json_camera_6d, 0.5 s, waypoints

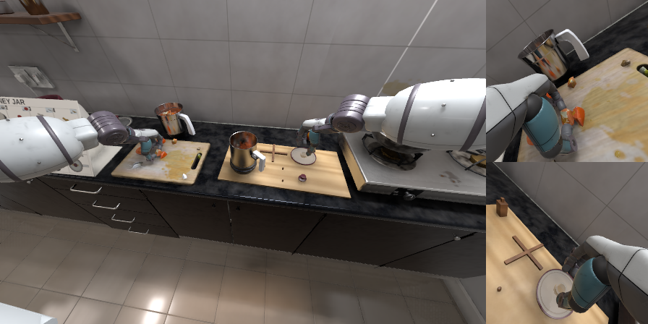R 273 -66 707, 0 69 73, -18 -72 68, 46, tips 21 25 153, 34 91 154, 9 91 155. L -400 -38 755, 0 68 73, -7 73 -68, 16, tips 24 -32 133, 26 -83 135, 8 -54 85. Base. Head 10 47. Camera 546, 0 -68 -73
{"right": {"position": [0.273, -0.066, 0.707], "rotation": [-0.983, 0.129, -0.127, -0.181, -0.715, 0.675], "gripper": 0.046, "thumb": [0.021, 0.025, 0.153], "index": [0.034, 0.091, 0.154], "middle": [0.009, 0.091, 0.155]}, "left": {"position": [-0.400, -0.038, 0.755], "rotation": [0.998, 0.050, -0.046, -0.068, 0.730, -0.680], "gripper": 0.016, "thumb": [0.024, -0.032, 0.133], "index": [0.026, -0.083, 0.135], "middle": [0.008, -0.054, 0.085]}, "base": [0.000, 0.000, 0.000], "head": [0.173, 0.818]}

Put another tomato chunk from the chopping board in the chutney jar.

{"right": {"position": [0.273, -0.066, 0.707], "rotation": [-0.983, 0.129, -0.127, -0.181, -0.715, 0.675], "gripper": 0.046, "thumb": [0.021, 0.025, 0.153], "index": [0.034, 0.091, 0.154], "middle": [0.009, 0.091, 0.155]}, "left": {"position": [-0.329, -0.081, 0.692], "rotation": [0.998, 0.042, -0.039, -0.057, 0.730, -0.681], "gripper": 0.012, "thumb": [0.024, -0.034, 0.132], "index": [0.026, -0.080, 0.134], "middle": [0.008, -0.054, 0.083]}, "base": [-0.001, 0.000, 0.000], "head": [0.173, 0.817]}
